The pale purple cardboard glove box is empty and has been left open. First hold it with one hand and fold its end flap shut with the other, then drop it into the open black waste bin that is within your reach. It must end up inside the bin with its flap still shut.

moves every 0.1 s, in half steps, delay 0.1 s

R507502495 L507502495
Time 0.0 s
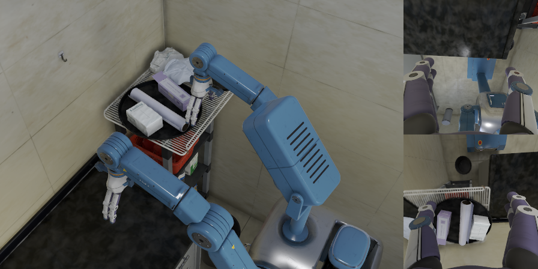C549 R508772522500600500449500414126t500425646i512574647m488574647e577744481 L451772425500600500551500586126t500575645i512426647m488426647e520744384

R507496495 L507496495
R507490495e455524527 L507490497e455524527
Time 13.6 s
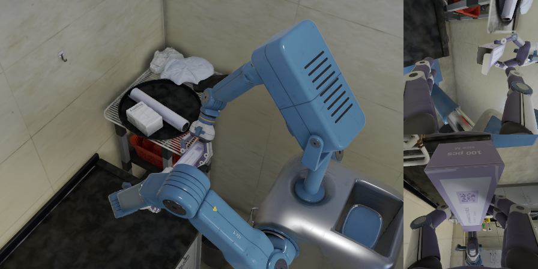C549 R501804489468581450584500446051t500464645i512532646m488532647e571695489 L477799452541565564535424555126t500575645i512426647m488426647e503699381

L508504503
L504500500
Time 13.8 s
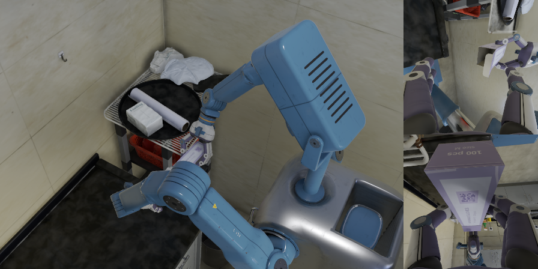C549 R501804489468581450584500446051t500464645i512532646m488532647e571695489 L478800453541565564535424555126t500575645i512426647m488426647e503699384

hold
hold
hold
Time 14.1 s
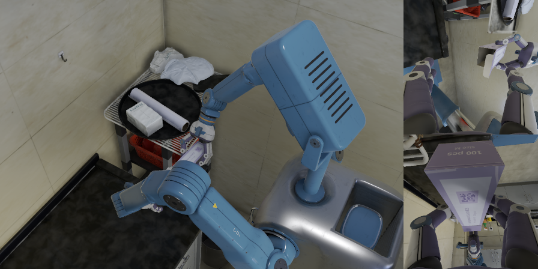C549 R501804489468581450584500446051t500464645i512532646m488532647e571695489 L478800453541565564535424555126t500575645i512426647m488426647e503700385

hold
L505496496
hold
L505496496
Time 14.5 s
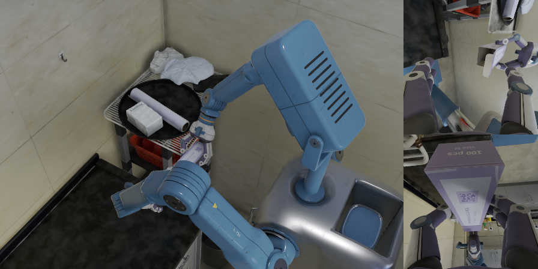C549 R501804489468581450584500446051t500464645i512532646m488532647e571695489 L478800453541565564534424555126t500575645i512426647m488426647e504699385

hold
hold
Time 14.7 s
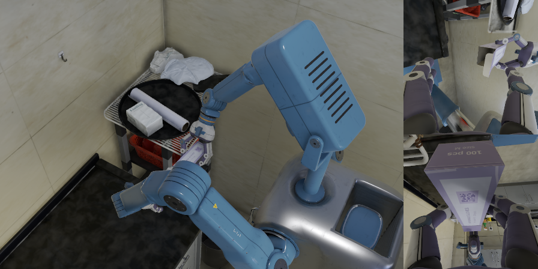C549 R501804489468581450584500446051t500464645i512532646m488532647e571695489 L478800453541565564535424555126t500575645i512426647m488426647e504699384

hold
L503506501
L503516501503500501500
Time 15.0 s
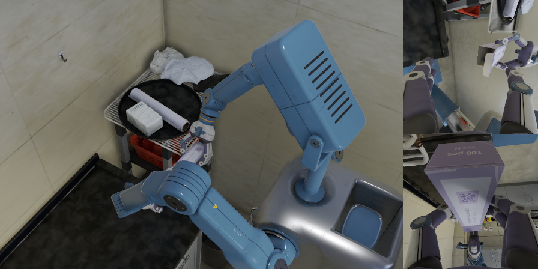C549 R501804489468581450584500446051t500464645i512532646m488532647e571695489 L478800453541565564535424555126t500575645i512426647m488426647e504699384

L503530503
L501540504
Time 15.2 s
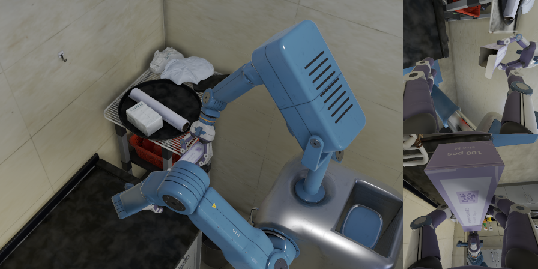C549 R501804489468581450584500446051t500464645i512532646m488532647e571695489 L478802454541564565535423554126t500575645i512426647m488426647e503700385

L500542500
L499540496
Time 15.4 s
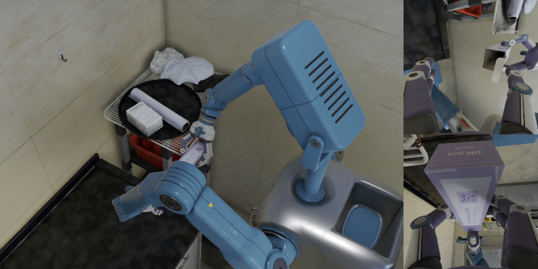C549 R501804489468581450584500446051t500464645i512532646m488532647e571695489 L478807454541564565535423554126t500575645i512426647m488426647e501703387

L500536496
L506534500
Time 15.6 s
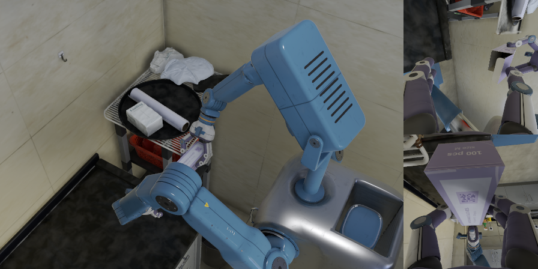C549 R501804489468581450584500446051t500464645i512532646m488532647e571695489 L478811454541564565535423554126t500575645i512426647m488426647e499705388

L509528505
L510524509
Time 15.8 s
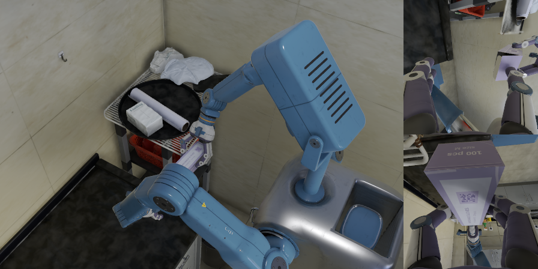C549 R501804489468581450584500446051t500464645i512532646m488532647e571695489 L478815454541564565535423554126t500575645i512426647m488426647e497709390

L510516509
L509510507
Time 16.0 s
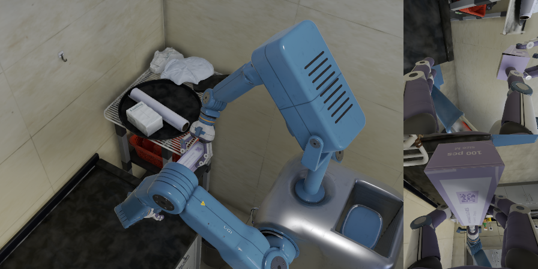C549 R501804489468581450584500446051t500464645i512532646m488532647e571695489 L479817455541564565535423554126t500575645i512426647m488426647e496710391

L509504505
L506502504
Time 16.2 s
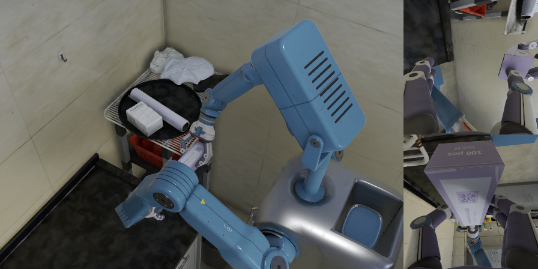C549 R501804489468581450584500446051t500464645i512532646m488532647e571695489 L479818456541564565535423554126t500575645i512426647m488426647e496710393

L507500502
L507500502
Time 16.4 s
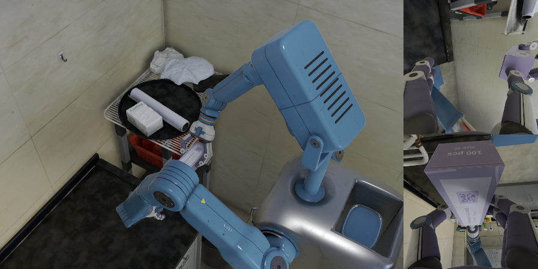C549 R501804489468581450584500446051t500464645i512532646m488532647e571695489 L480818457541564565535423554126t500575645i512426647m488426647e497711394

L505500502
R503498497 L505502502
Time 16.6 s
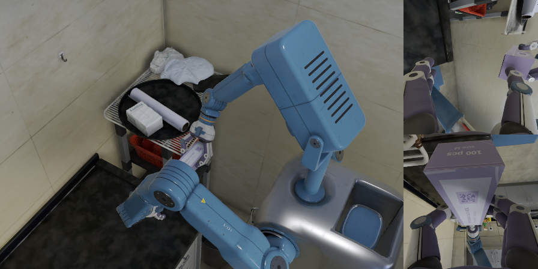C549 R501804489468581450584500446051t500464645i512532646m488532647e571695489 L480819457541564565535423554126t500575646i512426647m488426647e497711394

hold
hold
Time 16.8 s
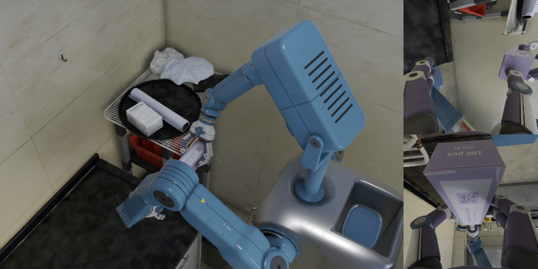C549 R501804489468581450584500446051t500464645i512532646m488532647e571695489 L480819457541564565535423553126t500574646i512426647m488426647e497711394

hold
L501494491t500502499
R505502496 L493490481
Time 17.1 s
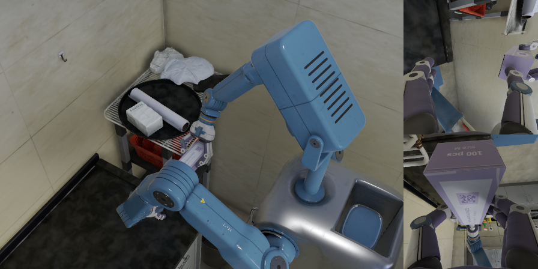C549 R501804489468581450584500446051t500464645i512532646m488532647e571695489 L480819457541563566535423553126t500574646i512426647m488426647e496711394

R514512499500502500500 L483476468
R526524500498506501500 L478462459t500499500
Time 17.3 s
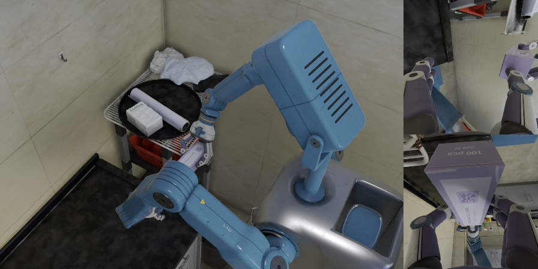C549 R501804489468581450584500446051t500464645i512532646m488532647e571695489 L479818456541564565535423553126t500576645i512426647m488426647e496711392

R542542503499510503500 L477438458t500499500
R558558505497512503500 L479420459
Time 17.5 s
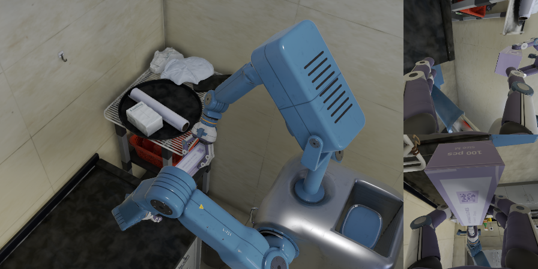C549 R503807489467580450583500444051t500464645i512532646m488532647e572695491 L476815452541564565535423553126t500576645i512426647m488426647e495709386

R576576509497516503500 L480406461
R587588513497520503500 L481402462
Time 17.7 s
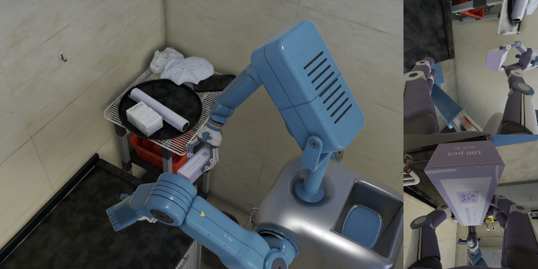C549 R510815490463579451580500440051t500464645i512532646m488532647e577699503 L473805447541564565535423553126t500575645i512426647m488426647e498702375

R591596513497522503500 L481400462
R592596515497522503500 L481400462
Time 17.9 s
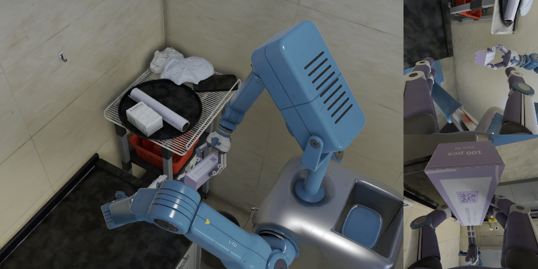C549 R517822491460578452577500436051t500464645i512532646m488532647e580703510 L472797444540564565535423553126t500575645i512426647m488426647e499700371

R594596515497522503500 L480402461
R595598516498522501500 L480400461
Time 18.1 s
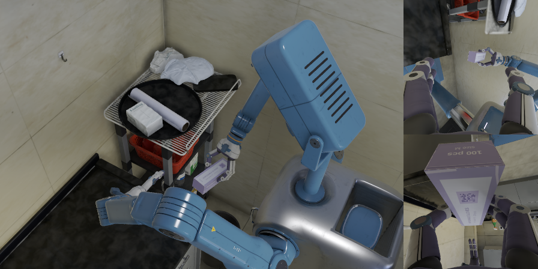C549 R525832492455576454572500430051t500464645i512532646m488532647e590713524 L469787441540564565535423554126t500575645i512426647m488426647e502697364

R586596522498522501500 L480400461
R576598530498522501500 L479398459
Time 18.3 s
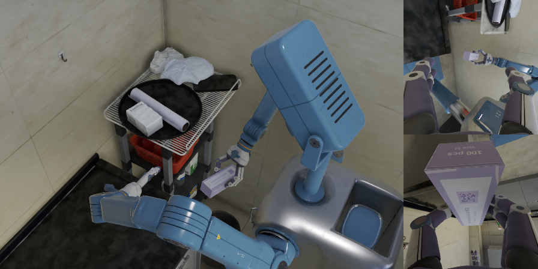C549 R534842493451575456566500425051t500464645i512532646m488532647e603727535 L467777437541564565535423554126t500575645i512426647m488426647e505695358

R555596541500522500500 L480402461
R534598549502520499500 L478404461
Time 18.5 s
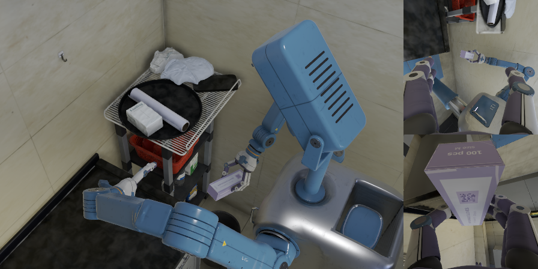C549 R541852496447574459560499420051t500464645i512532646m488532647e613740539 L465767433540564565535423554126t500575645i512426647m488426647e508693353

R513600559502520499500 L478408461
R498600565502522499500 L480416465
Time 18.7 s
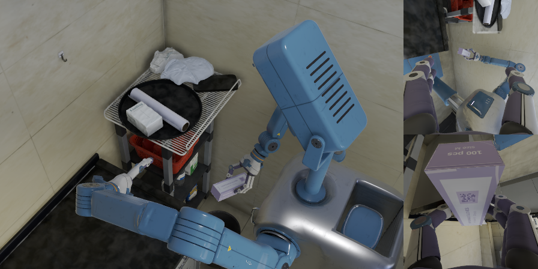C549 R545863501444574463554499416051t500464645i512532646m488532647e609746540 L463757429540564565535423554126t500575645i512426647m488426647e510692350

R493600569502522499500 L487434473
R492600572502522499500 L495454481
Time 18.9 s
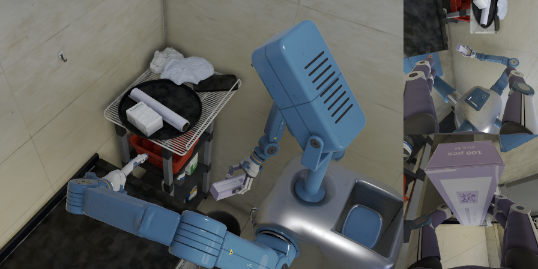C549 R544873508441574467548499412051t500464645i512532646m488532647e596751540 L460748426540564565535423554126t500575645i512426647m488426647e512692348

R491598570502522499500 L502476488
R490596568502522499500
